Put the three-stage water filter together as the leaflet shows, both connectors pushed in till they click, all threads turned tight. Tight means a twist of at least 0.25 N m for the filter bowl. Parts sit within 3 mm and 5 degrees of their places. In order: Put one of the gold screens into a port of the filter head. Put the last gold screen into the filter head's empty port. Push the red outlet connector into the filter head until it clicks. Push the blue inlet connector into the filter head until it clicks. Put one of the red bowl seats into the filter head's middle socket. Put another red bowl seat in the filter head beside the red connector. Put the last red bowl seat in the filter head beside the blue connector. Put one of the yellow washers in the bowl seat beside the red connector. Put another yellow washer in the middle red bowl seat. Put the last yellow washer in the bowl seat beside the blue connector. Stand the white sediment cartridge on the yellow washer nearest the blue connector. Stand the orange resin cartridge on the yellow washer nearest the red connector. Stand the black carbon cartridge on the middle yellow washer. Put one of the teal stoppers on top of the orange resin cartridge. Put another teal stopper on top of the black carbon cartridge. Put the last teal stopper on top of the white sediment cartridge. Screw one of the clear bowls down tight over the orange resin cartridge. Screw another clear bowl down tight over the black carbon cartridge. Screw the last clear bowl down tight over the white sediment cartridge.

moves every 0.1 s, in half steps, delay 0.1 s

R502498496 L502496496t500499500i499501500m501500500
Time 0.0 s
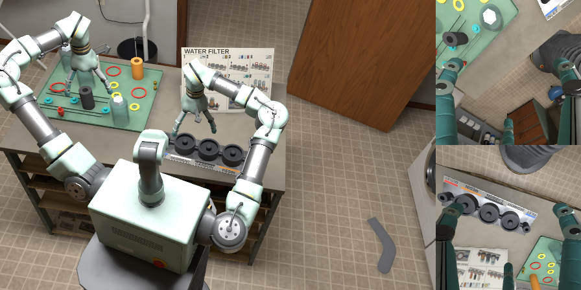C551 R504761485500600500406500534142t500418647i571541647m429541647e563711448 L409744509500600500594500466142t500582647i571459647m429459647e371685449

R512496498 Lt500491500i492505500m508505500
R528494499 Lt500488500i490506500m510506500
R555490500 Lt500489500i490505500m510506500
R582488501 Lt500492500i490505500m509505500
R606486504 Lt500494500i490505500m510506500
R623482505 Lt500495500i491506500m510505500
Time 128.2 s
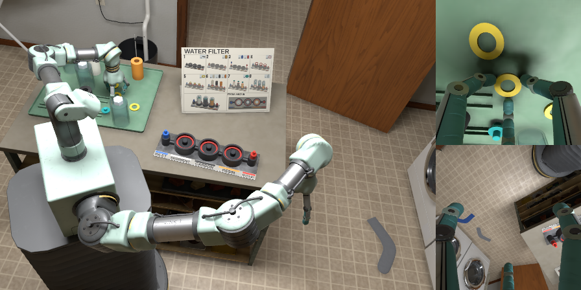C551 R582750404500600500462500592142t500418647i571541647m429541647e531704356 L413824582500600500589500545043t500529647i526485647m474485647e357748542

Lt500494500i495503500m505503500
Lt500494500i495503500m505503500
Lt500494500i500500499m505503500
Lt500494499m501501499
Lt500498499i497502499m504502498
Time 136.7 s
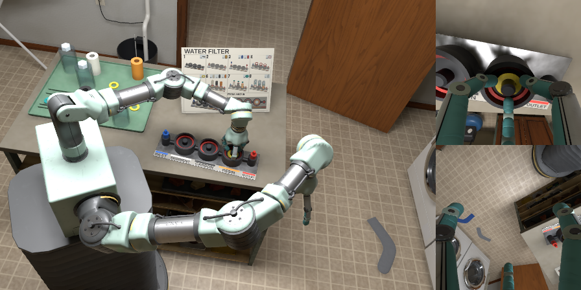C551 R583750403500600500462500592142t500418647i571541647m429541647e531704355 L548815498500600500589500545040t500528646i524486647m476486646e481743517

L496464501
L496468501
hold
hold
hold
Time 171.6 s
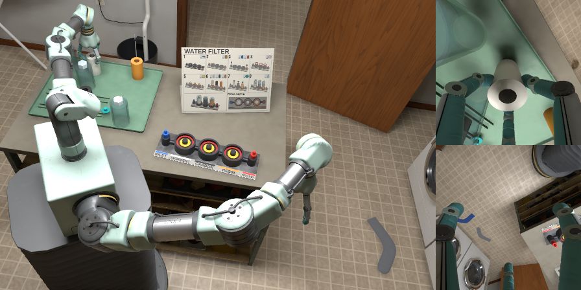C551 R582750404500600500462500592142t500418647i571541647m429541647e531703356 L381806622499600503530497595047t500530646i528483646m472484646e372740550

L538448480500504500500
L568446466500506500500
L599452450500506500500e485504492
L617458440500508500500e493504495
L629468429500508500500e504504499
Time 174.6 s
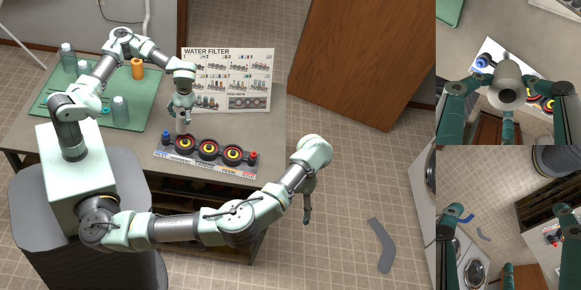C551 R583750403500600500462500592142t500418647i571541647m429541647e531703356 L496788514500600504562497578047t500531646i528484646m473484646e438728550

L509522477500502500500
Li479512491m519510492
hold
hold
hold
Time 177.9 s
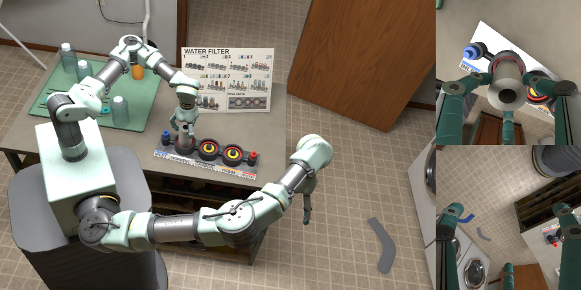C551 R582750403500600500462500592142t500418647i571541647m429541647e531703356 L498799510500600504563497577055t500535646i531482647m469482646e441734549

Lt500508500
hold
Lm499499501
L497486500i501500500m499499501
L497468500
L492446509
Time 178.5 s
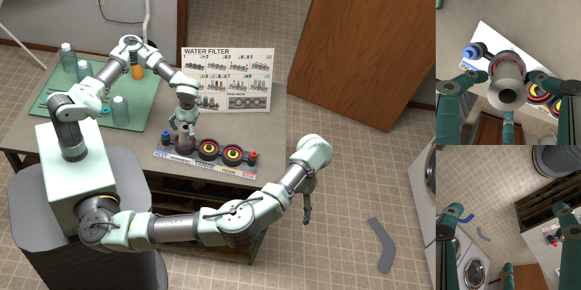C551 R582750403500600500462500592142t500418647i571541647m429541647e531703356 L498798510500600504563497577071t500544646i537478646m462478647e440734549

L482426526
L466426553
L446440585
L432464611
L423482626497500500500
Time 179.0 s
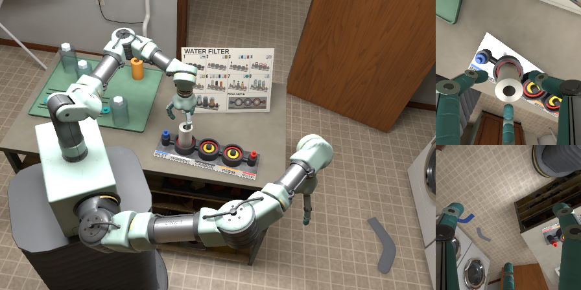C551 R583750403500600500462500592142t500418647i571541647m429541647e531703356 L492786519500600504563497577071t500544646i538478646m462478647e428727553

L421496633
L420502634
L420506634
L419508633
L419508633500500500500
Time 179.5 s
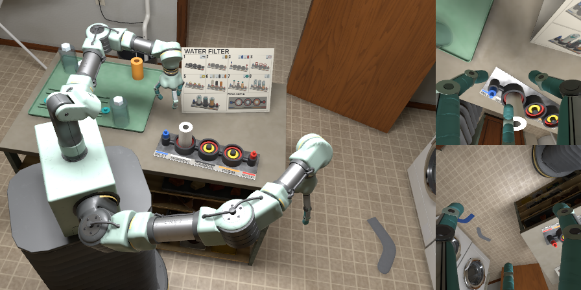C551 R582750404500600500462500592142t500418647i571541647m429541647e531703356 L479786543501600502563498577071t500544646i538478646m462478647e409729556

L420508631
L420510631
L420512631
L420512631
L420512631500500500500e475502495
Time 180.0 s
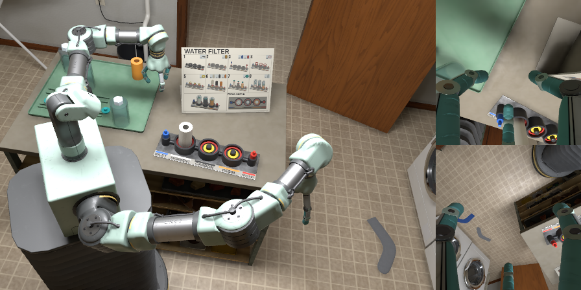C551 R582750404500600500462500592142t500418647i571541647m429541647e531703356 L462788572501600501563499577071t500544646i538478646m462478647e391733555

L420512631
L421512633500500500500
L420512631
L420512631
L425512625501500502500
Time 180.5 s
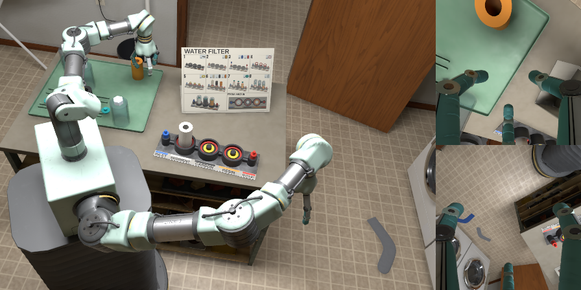C551 R582750404500600500462500592142t500418647i571541647m429541647e531703356 L446791599501600500563500577071t500544646i538478646m462478647e390734555

L433514612
L446518588
L463524561
L478522532
L489514515
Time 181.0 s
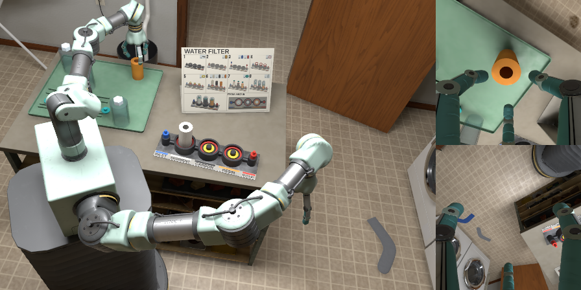C551 R582750404500600500462500592142t500418647i571541647m429541647e531703356 L435795617500600499563500577071t500544646i538478646m462478647e399734556

hold
hold
L497498497
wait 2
L499496496
hold
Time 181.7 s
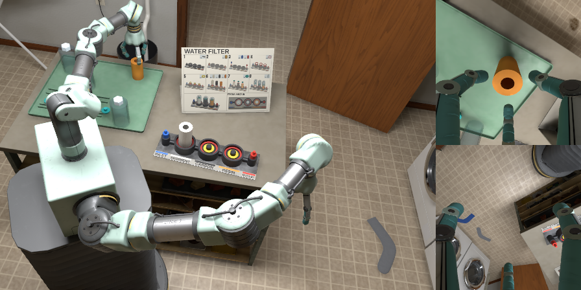C551 R582750404500600500462500592142t500418647i571541647m429541647e531703356 L434798620500600500563500577071t500544646i538478646m462478647e401735556

L499494493
hold
L499494493
hold
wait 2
L498514494
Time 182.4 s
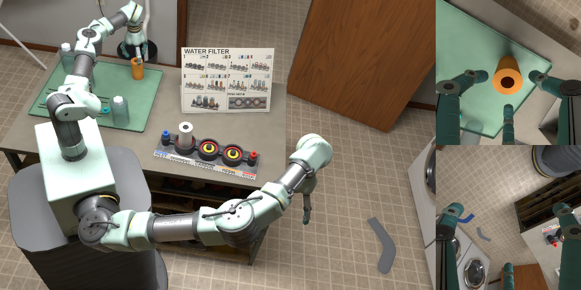C551 R582750404500600500462500592142t500418647i571541647m429541647e531703356 L434797619500600500563500577071t500544646i538478646m462478647e400735556

L498534494
L498550494
L499552496
L499536496
hold
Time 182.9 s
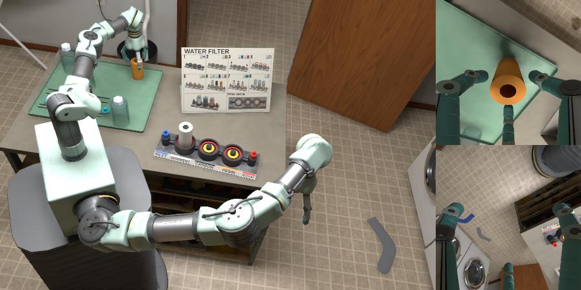C551 R582750404500600500462500592142t500418647i571541647m429541647e531703356 L434805619500600500563500577071t500544646i538478646m462478647e401737556

L499504496
hold
hold
hold
L499496496t500496500i496502500m504502500
Lt500495500
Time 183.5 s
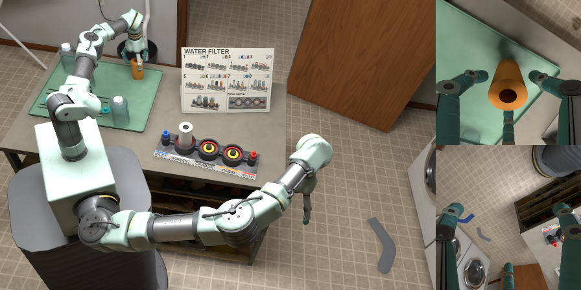C551 R582750404500600500462500592142t500418647i571541647m429541647e531703356 L434807619500600500563500577070t500543646i537479647m462478647e401739556

Li496502500m505503500
Lt500495500i496503500m505503500
Lt500495500i496503500m505503500
Lt500495500i496502500m505503500
Lt500495500i496502500m505503500
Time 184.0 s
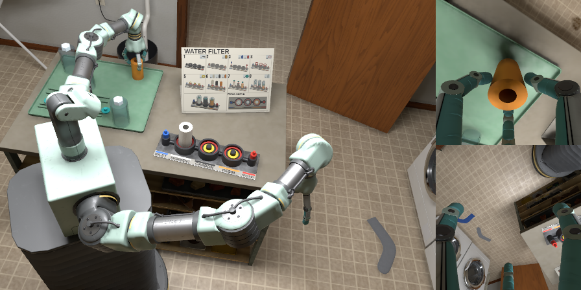C551 R582750404500600500462500592142t500418647i571541647m429541647e531703356 L434807619500600500563500577055t500536646i531482647m469482647e401739556

Lt500496500i496502500m502501500
Lt500496500i499500500m500500499
Lt500497499i496502499m506503498
Lt500491497i488507496m514508495
Lt500486495i480512492m522512492
Lt500484495i478512491m522513491
L499492496t500484494
L499488496
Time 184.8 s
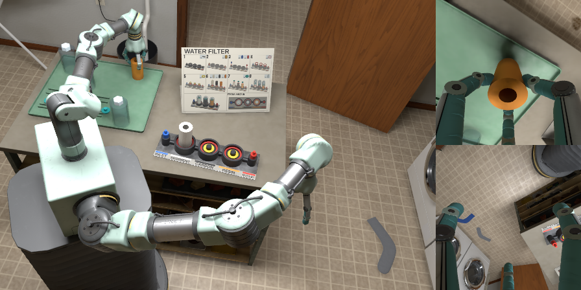C551 R582750404500600500462500592142t500418647i571541647m429541647e531703356 L434807619500600500563500577047t500531646i529484646m473484646e401739556

L501472492m521512491
L505456485
L517444462
L534438435
L550440405
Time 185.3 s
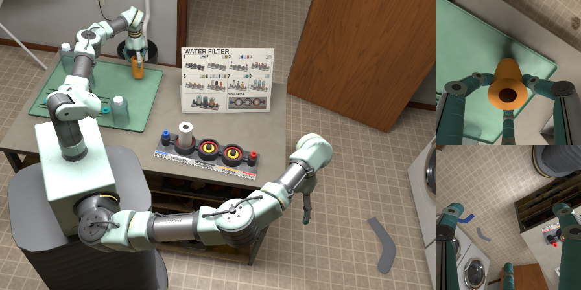C551 R582750404500600500462500592142t500418647i571541647m429541647e531703356 L435802617500600500563500577047t500531646i528484646m473484646e398737556

L561444387
L568448376
L570450372
L570452369497502500500
L570450369
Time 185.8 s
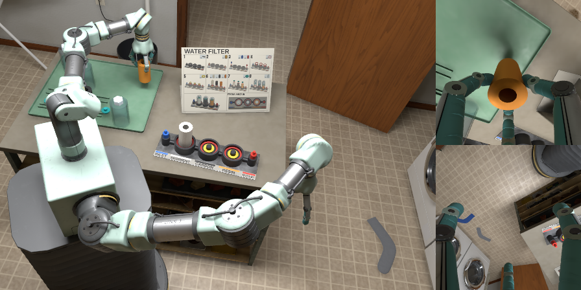C551 R582750404500600500462500592142t500418647i571541647m429541647e531703356 L447792597500600501563499577047t500531646i528484646m473484646e389735555

L570450369e525480502
L571450371e538476504
L570450369e548470504
L570452369
L570452369
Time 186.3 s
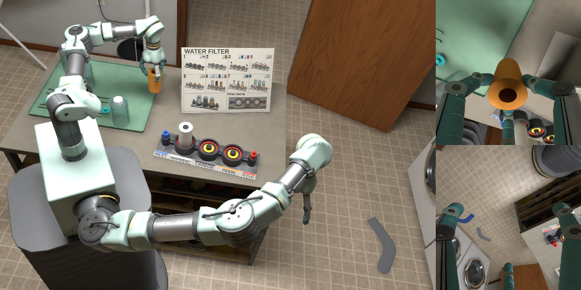C551 R582750404500600500462500592142t500418647i571541647m429541647e531703356 L463782570500600500564500577047t500531646i528484646m473484646e394730556

L571452371
L571450371
L570452372500500500500
L568452371
L570452369
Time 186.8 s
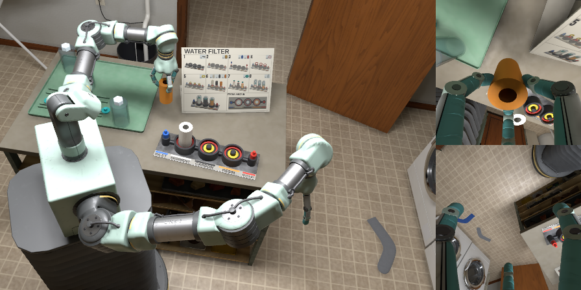C551 R582750404500600500462500592142t500418647i571541647m429541647e531703356 L476774547500600500564500577047t500531646i528484646m473484646e406725556

L571458368
L571466368
L573478367
L573488367
L573494364
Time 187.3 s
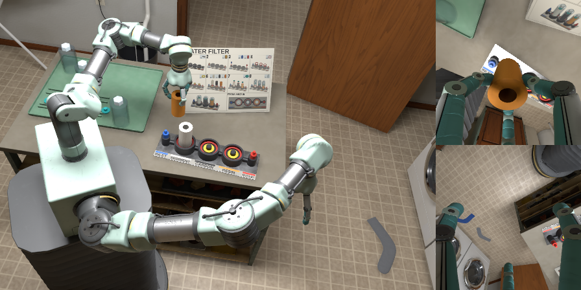C551 R582750404500600500462500592142t500418647i571541647m429541647e531703356 L490767522500600501564500577047t500531646i528484646m473484646e427719552

L573498364
L572504365
L571514368
L570532372
L568548376
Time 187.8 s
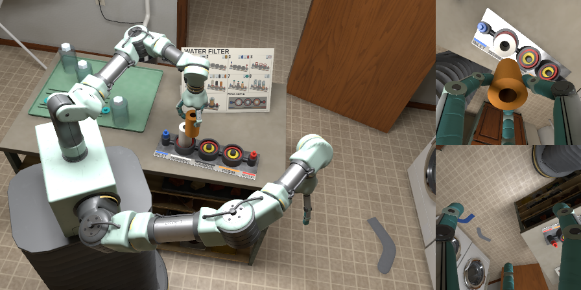C551 R583750403500600500462500592142t500418647i571541647m429541647e531703356 L507769493500600500564500577047t500531646i528484646m472484646e457719538

L566560380
L563564383
L558560393
L550554405
L537540426
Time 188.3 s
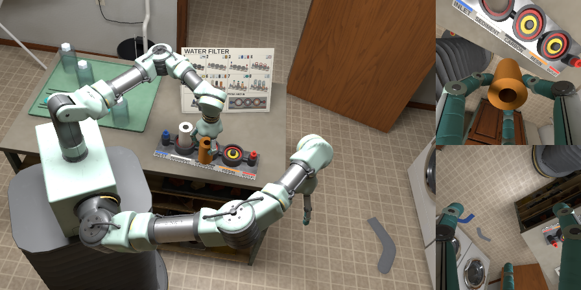C551 R583750403500600500462500592142t500418647i571541647m429541647e531703356 L521780470500600500564500577047t500531646i528484646m472484646e476727522

L525528447
L514516470
L505506485
hold
hold
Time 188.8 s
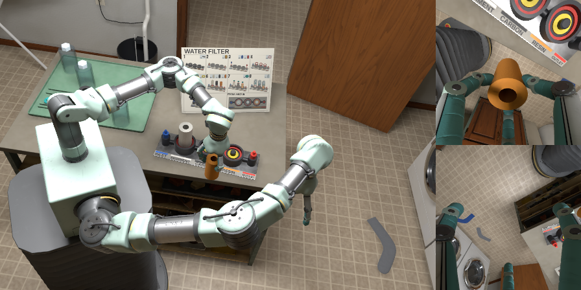C551 R583750403500600500462500592142t500418647i571541647m429541647e531703356 L525786462500600500564500577047t500531646i528484646m472484646e481729516

hold
Lm520511492
hold
L495496504
L495498507
hold
L495498504
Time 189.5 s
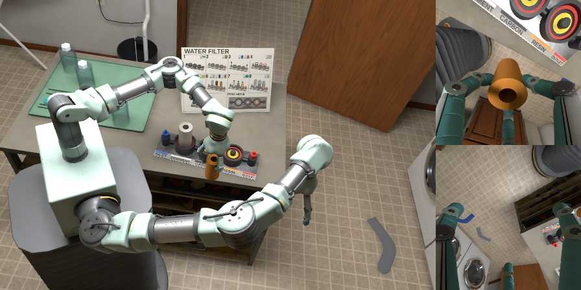C551 R583750403500600500462500592142t500418647i571541647m429541647e531703356 L525786462500600500564500577047t500531646i528484646m472484646e480729516

hold
hold
B502498504
B508494517
B517488534
B525482549
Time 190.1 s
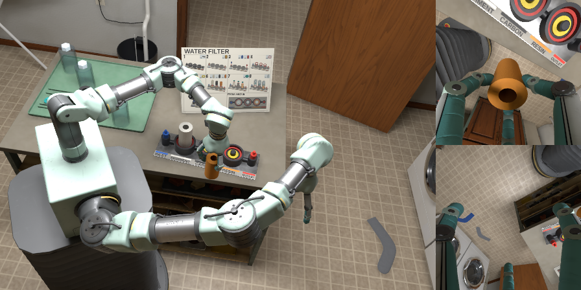C551 R583749406500600500460500592142t500418647i571541647m429541647e534703357 L525786464501600500562500578047t500531646i528484646m472484646e480730517

B531478560
B534476567
B534476567
L492494499500500500500 B531478561
L489492499 B525482550
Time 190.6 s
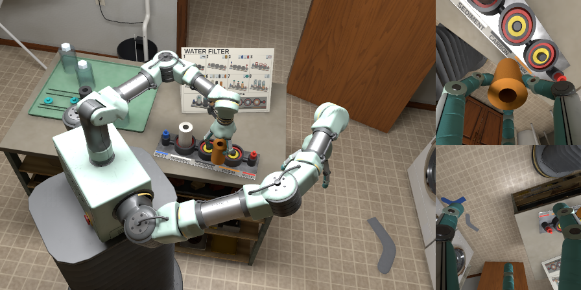C551 R602751439500600500441500581142t500418647i571541647m429541647e561704381 L532786483500600500544500590047t500531646i528484646m472484646e475730525

B517487535
B508494517
hold
hold
hold
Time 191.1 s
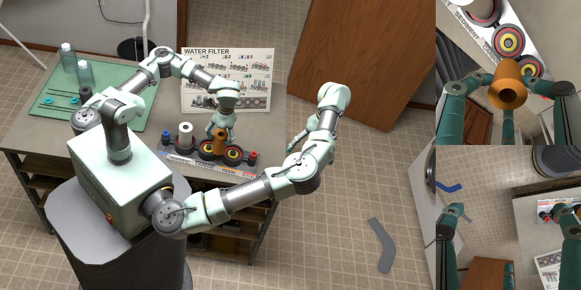C551 R606750457500600500433500574142t500418647i571541647m429541647e573703394 L532786493500600500534500594047t500531646i528484646m472484646e471729529

hold
hold
hold
hold
hold
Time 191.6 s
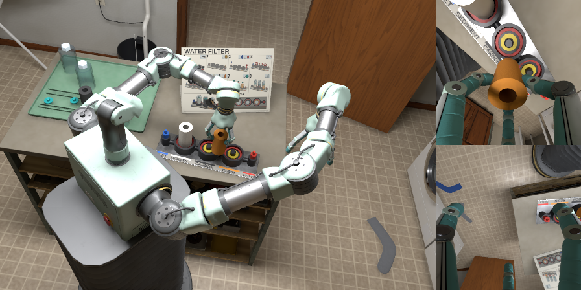C551 R606750457500600500433500574142t500418647i571541647m429541647e573703394 L532786493500600500534500594047t500531646i528484646m472484646e471729529

hold
hold
hold
hold
L511498504
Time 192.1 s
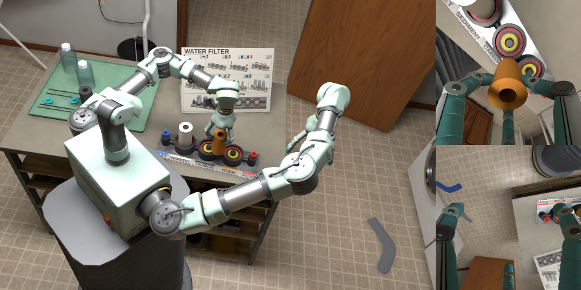C551 R606750456500600500433500574142t500418647i571541647m429541647e573703394 L532786493500600500534500594047t500531646i528484646m472484646e471729529

L526498509
L548498517
R496496498 L565500524
L572510526
L568518524502498499500
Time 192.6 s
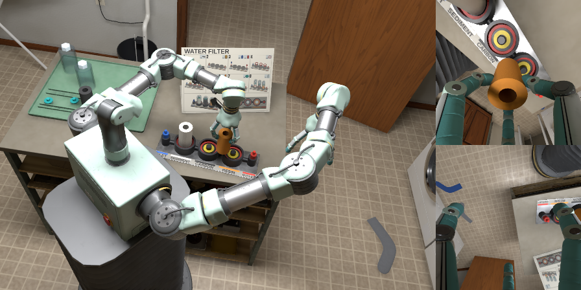C551 R606750456500600500433500574142t500418647i571541647m429541647e573703394 L538786495500600500534500594047t500531646i528484646m472484646e475729526

L550526518
L530526511
L512520505
Li478512490
hold
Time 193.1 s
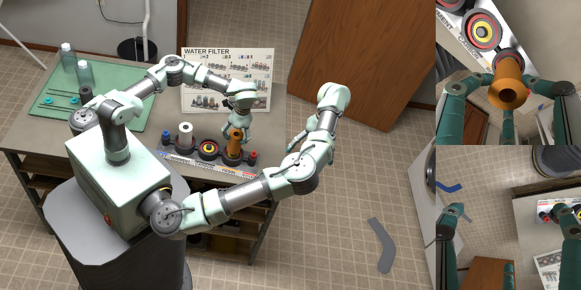C551 R606750456500600500433500574142t500418647i571541647m429541647e573703394 L549791498500600500534500594047t500531646i528484646m472484646e481732521

hold
hold
L496504498
L496510498
L496514498
L497516500
